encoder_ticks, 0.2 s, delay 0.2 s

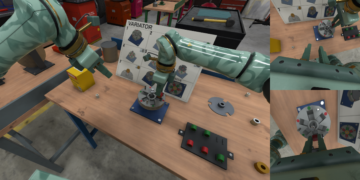R joints 92 9 -89 75 -126 109 -43, 496 -4 143, -1 1 -100, 96 -27 -1, 19. L joints 74 57 -47 129 118 -109 -118, 423 195 268, 39 -32 -86, -64 -77 -1, 27. Torso joints 416. Base. Camera 120 18 519, 68 16 -72, 23 -97 0
3095,2145,1033,2903,613,3289,1563,19,2890,2697,1508,3519,3395,802,706,27,416,0,0,2048

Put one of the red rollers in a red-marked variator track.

3074,2138,1027,2889,607,3268,1567,15,2890,2697,1508,3519,3395,802,706,27,416,0,0,2048
